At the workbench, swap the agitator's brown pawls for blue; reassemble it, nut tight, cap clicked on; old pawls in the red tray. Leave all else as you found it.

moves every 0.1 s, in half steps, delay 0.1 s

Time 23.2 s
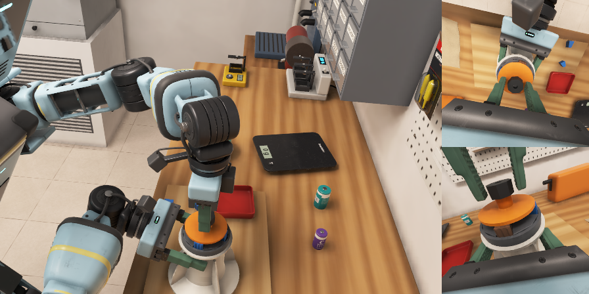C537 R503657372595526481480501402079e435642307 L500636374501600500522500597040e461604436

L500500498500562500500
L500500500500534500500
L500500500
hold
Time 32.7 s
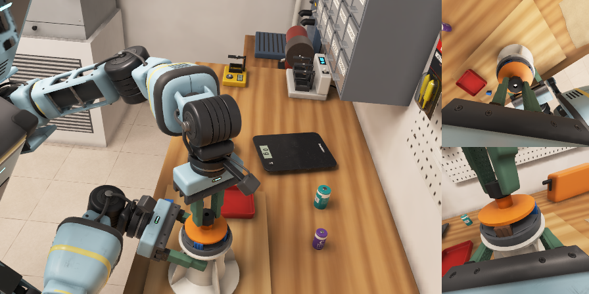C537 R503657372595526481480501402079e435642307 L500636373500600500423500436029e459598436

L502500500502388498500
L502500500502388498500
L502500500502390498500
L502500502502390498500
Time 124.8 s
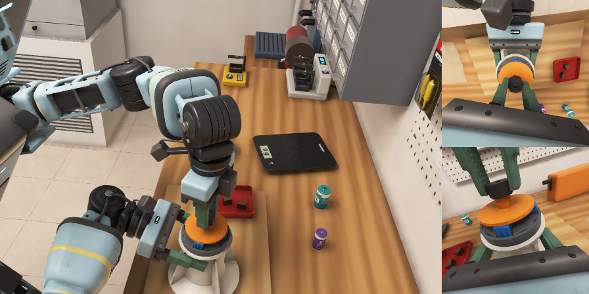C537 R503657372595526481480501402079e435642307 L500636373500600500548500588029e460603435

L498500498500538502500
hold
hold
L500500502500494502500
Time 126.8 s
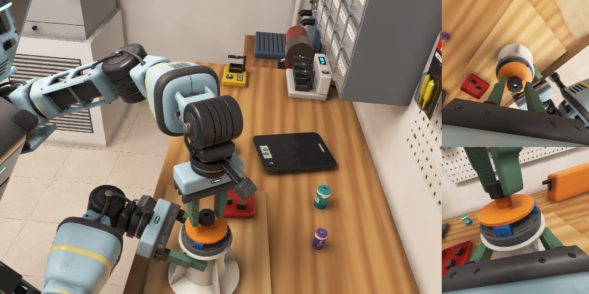C537 R503657372595526481480501402079e435642307 L500636373499600501417500445040e458597435

L500500500500388498500
L500500500500388498500
L500500500502390500500
L500500500502390500500
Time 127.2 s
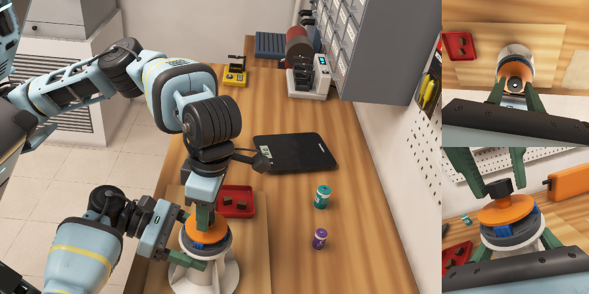C537 R503657372595526481480501402079e435642307 L500636373499600501485500401040e456594435

L500500500502390498500
L500500500502392500500e487482496
L500500500500408500500
L500498500500430498500
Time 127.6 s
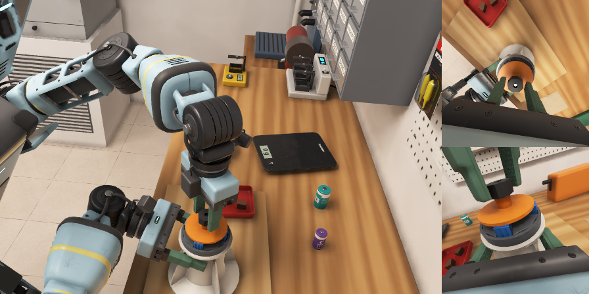C537 R503657372595526481480501402079e435642307 L500636373499600501561501421040e455591434

L500500502500462500500
L500500502500488500500
hold
L502500500500500500460
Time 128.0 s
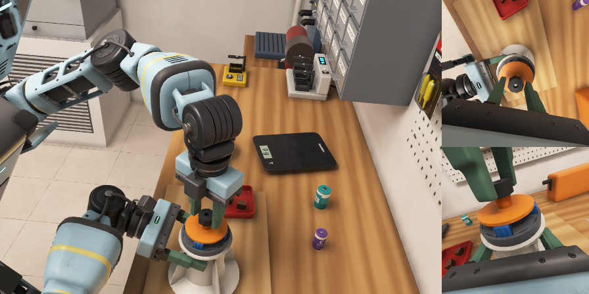C537 R503657372595526481480501402079e435642307 L500636373499600500579501438040e454589434

hold
hold
hold
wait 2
L500500500500536500500
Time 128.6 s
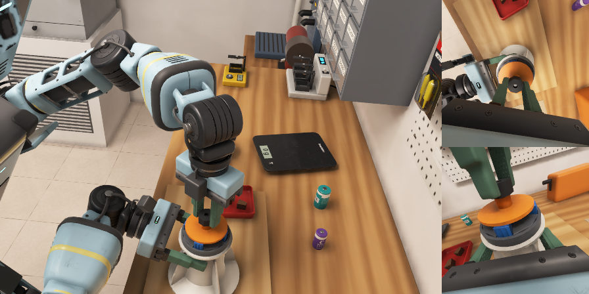C537 R503657372595526481480501402079e435642307 L500636373499600500579501438029e454589434

L500500500500574500500
L500500500500596502500
L500500498498606502500
L500500498498610502500
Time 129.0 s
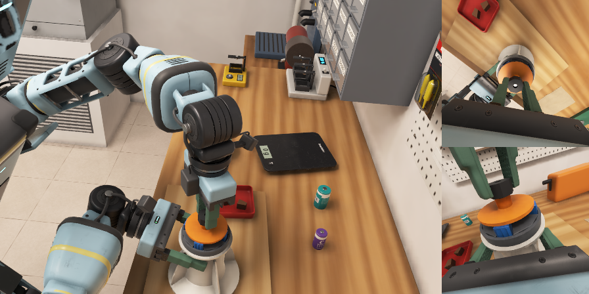C537 R503657372595526481480501402079e435642307 L500636373500600501534501406029e455591434

L500500498498610502500
L500500498498612502500
L500500498498612502500e504508499
L500500498498610502500
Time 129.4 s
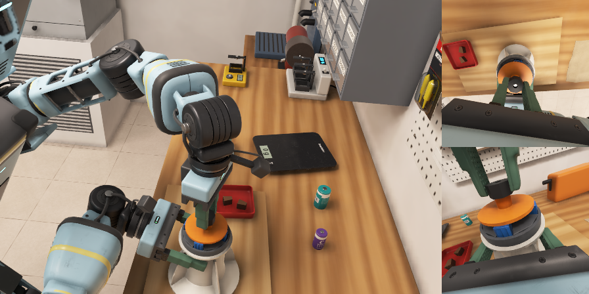C537 R503657372595526481480501402079e435642307 L500636373500600501452501412029e457595435

L500500498498610502500
L500500498499612504500
L500500498499612504500
L498500498499610504500
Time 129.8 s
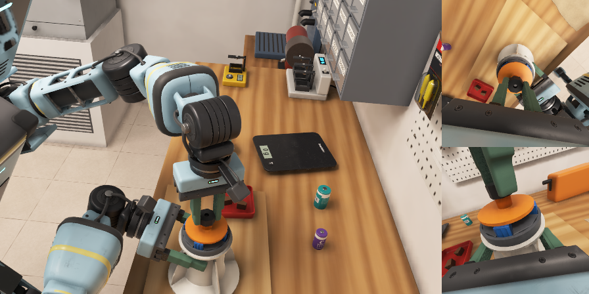C537 R503657372595526481480501402079e435642307 L500636373500600501403500476029e458597435

L498500498499610504500
L498500498499612504500
L498500498499612504500e502506500
L498500498499610504500
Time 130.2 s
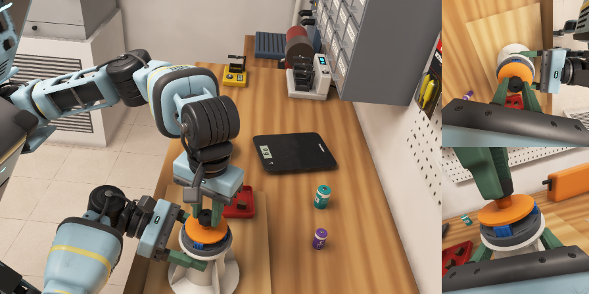C537 R503657372595526481480501402079e435642307 L500636373501600501417500557029e459600436

L498500498499610504500
L498500498499612506500
L498500498501606504500
L498500498500580502500
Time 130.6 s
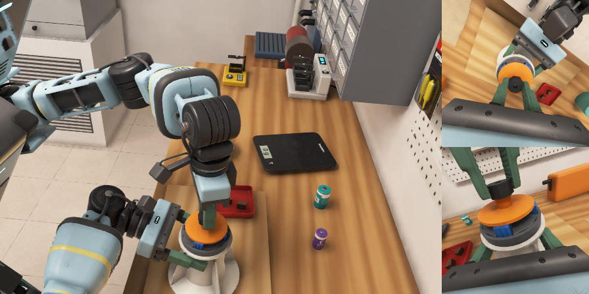C537 R503657372595526481480501402079e435642307 L500636373500600500486500599029e460601436

L500500498500556502500
L500500498500558502500
L498500498500572502500
L498500498500570502500
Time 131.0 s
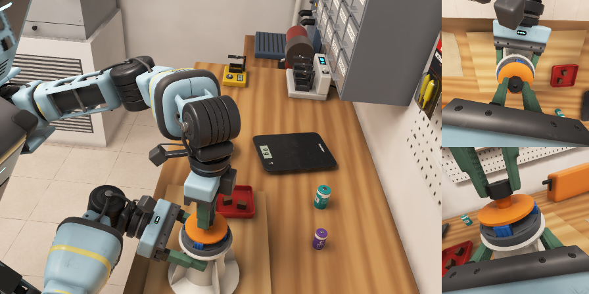C537 R503657372595526481480501402079e435642307 L500636373500600500535500594029e460603436

L498500498501556504500
L498500498500532502500
L500500498500512502500
hold
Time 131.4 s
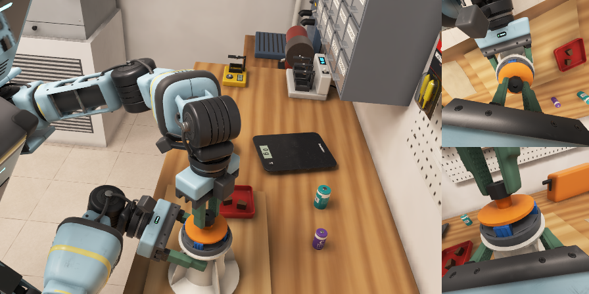C537 R503657372595526481480501402079e435642307 L500636373500600500565500576029e461604436

hold
L498500498500520502500
L498500498500536502511e497492496
L500500498500528502500
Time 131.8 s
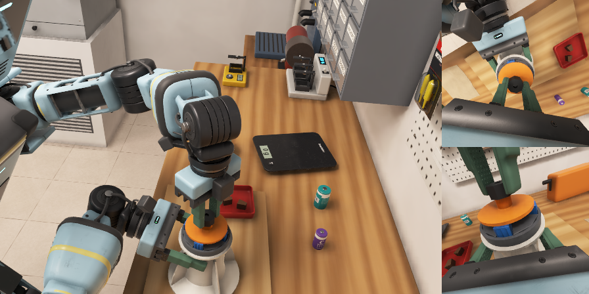C537 R503657372595526481480501402079e435642307 L500636373500600500573500569029e461604435

hold
hold
L500500502500492500500
L498500500500464500500
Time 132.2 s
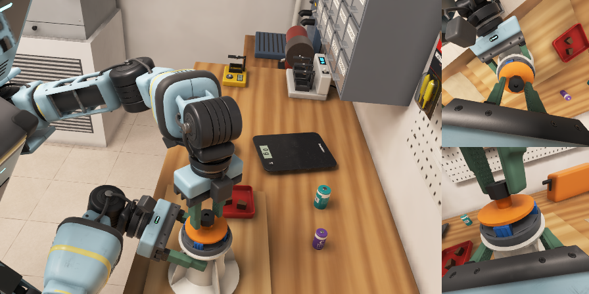C537 R503657372595526481480501402079e435642307 L500636373499600501578500563040e460603435

L500500500502430500500
L500500500502408500500
L500500500500400498500
L500500502500422498500
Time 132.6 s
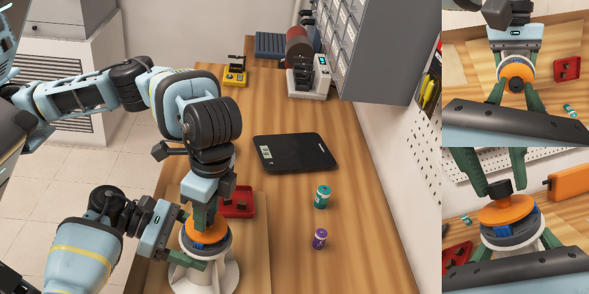C537 R503657372595526481480501402079e435642307 L500636373499600501534500594040e460602435

L500500502500454500500
L500500500500480500500
L500500500500494500500
hold
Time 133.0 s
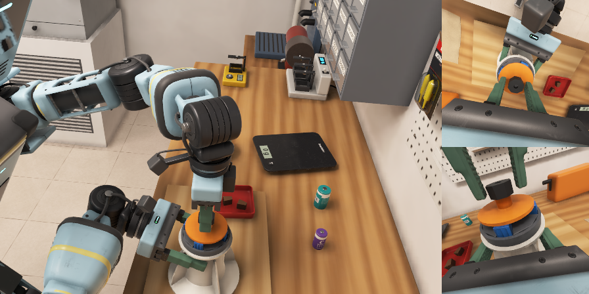C537 R503657372595526481480501402079e435642307 L500636373499600501503499600040e460602435

L500500500500500500460
hold
hold
hold
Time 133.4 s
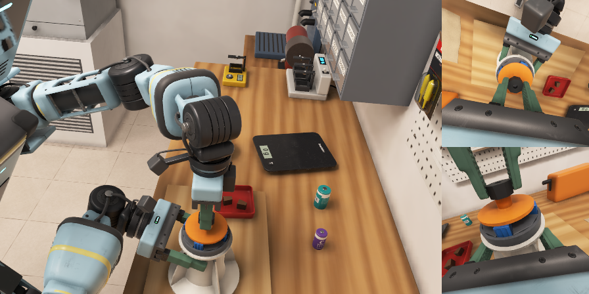C537 R503657372595526481480501402079e435642307 L500636373499600501503499600029e460602435

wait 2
L500500498500510500500
L500500498500520500500
L500500498500522500500
L500500498500518500500
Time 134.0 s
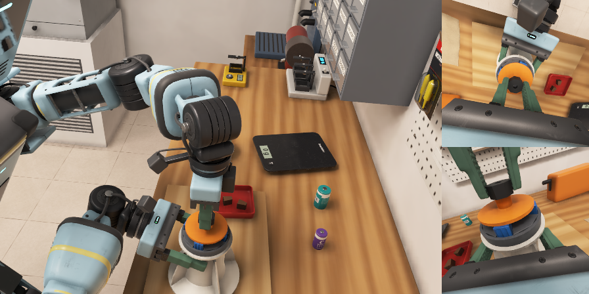C537 R503657372595526481480501402079e435642307 L500636373499600501510499600029e460602435

L500500498500512500500
hold
hold
L500500498500518500500
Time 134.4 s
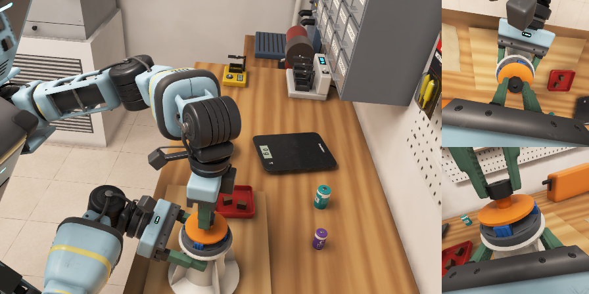C537 R503657372595526481480501402079e435642307 L500636373500600501518499598029e460602435

L500500498500534502500
L500500498498536502500
L500500498498530500500
L500500498500518500500
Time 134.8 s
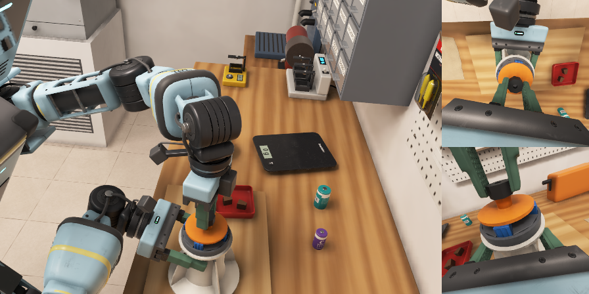C537 R503657372595526481480501402079e435642307 L500636373499600501536499593029e460603435

hold
hold
L500500498498518500500
L500500498498534500500
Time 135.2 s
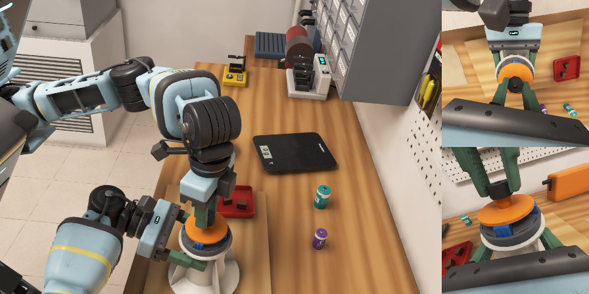C537 R503657372595526481480501402079e435642307 L500636373500600501543499590029e460603435

L500500498498534500500
L500500498498528502500
L500500498498518502500
hold
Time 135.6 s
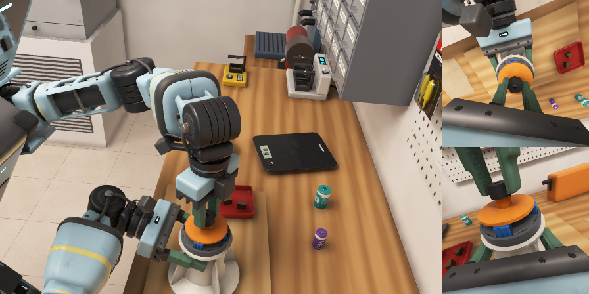C537 R503657372595526481480501402079e435642307 L500636373499600501563499578029e461603435

hold
L500500498498520500500
L500500498498538500511
L500500498498528500500
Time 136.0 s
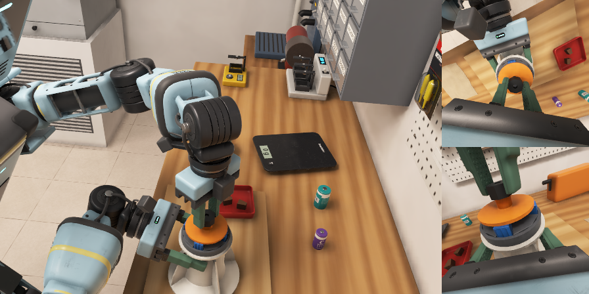C537 R503657372595526481480501402079e435642307 L500636373499600501566499575029e461604435

L500500498498510500500
hold
L500500502500494500500
L500500500500466500500
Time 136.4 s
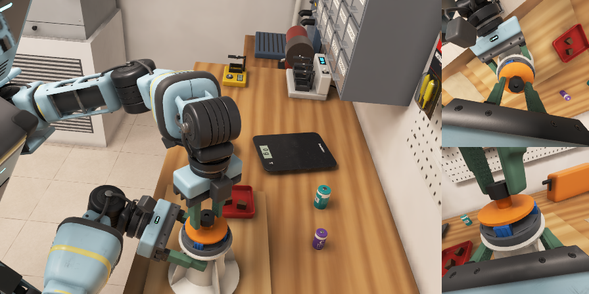C537 R503657372595526481480501402079e435642307 L500636373500600501578500563040e461604435

L500500500500432500500
L500500500500406500500e496486501
L500500500502400500500
L500498502502424500500
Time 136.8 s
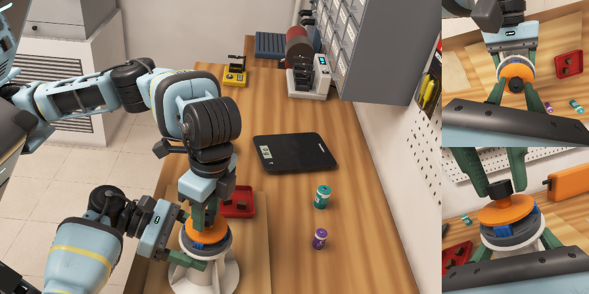C537 R503657372595526481480501402079e435642307 L500636373499600501542500591040e460603435

L500500500500454500500
L500500500500478500500
hold
hold
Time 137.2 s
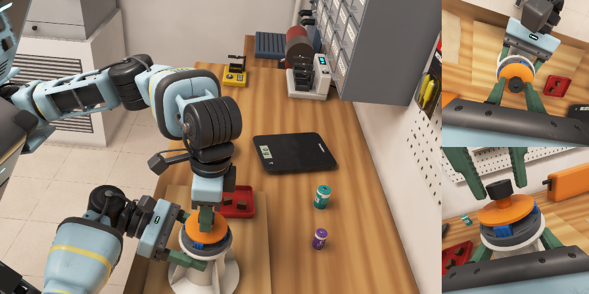C537 R503657372595526481480501402079e435642307 L500636373499600501503499600040e460602435

L500500500500500500460
hold
hold
hold
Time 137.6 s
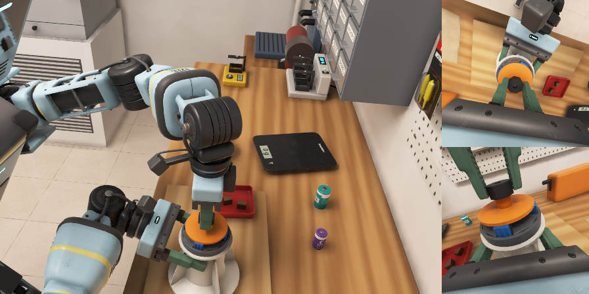C537 R503657372595526481480501402079e435642307 L500636373499600501503499600029e460602435

hold
hold
L500500500498512500500
L500500500498520500500
L500500498498520500500
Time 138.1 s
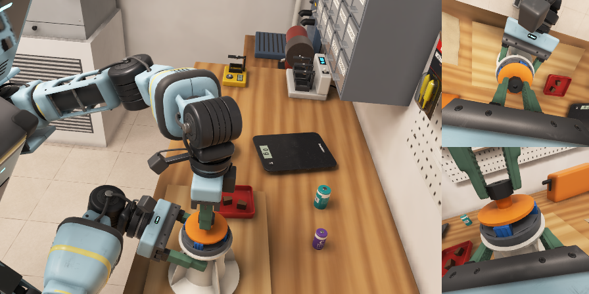C537 R503657372595526481480501402079e435642307 L500636373499600501506499600029e460602435

L500500498498518500500
hold
hold
hold
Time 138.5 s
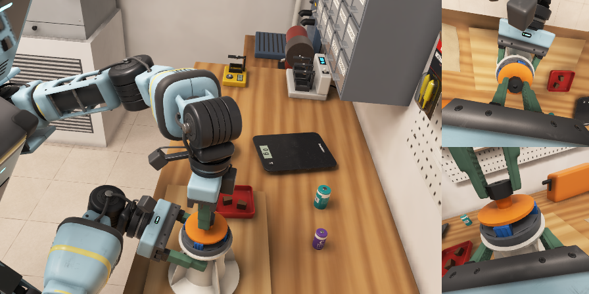C537 R503657372595526481480501402079e435642307 L500636373499600501518499598029e460602435

L500500498498518500500
L500500498498536500500
L500500498498536500500
L500500498498528500500
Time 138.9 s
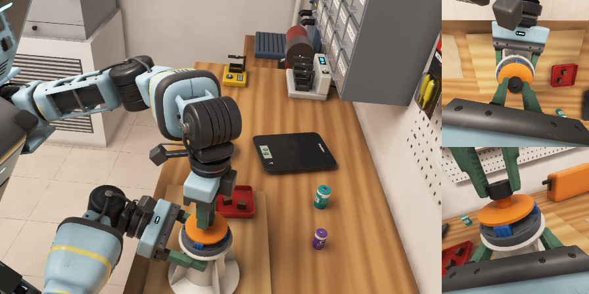C537 R503657372595526481480501402079e435642307 L500636373499600501534499594029e460602435

L500500498498516500500
hold
L500500498498502500500
hold
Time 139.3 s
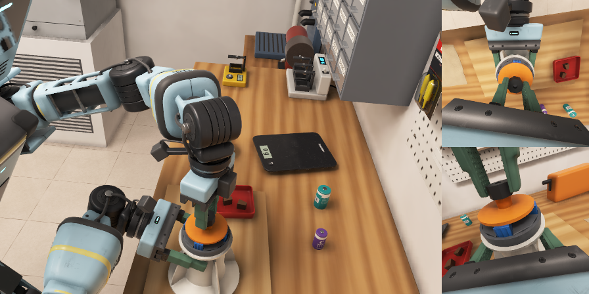C537 R503657372595526481480501402079e435642307 L500636373499600501543499590029e460603435

L500500498498504500500
L500500498498518500500
L500500498498532500500
L500500498498534500500
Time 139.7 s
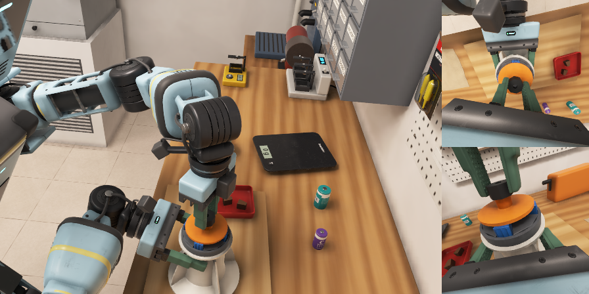C537 R503657372595526481480501402079e435642307 L500636373500600501551499586029e460603435

L500500498498528500500
L500500498498518500500
hold
hold
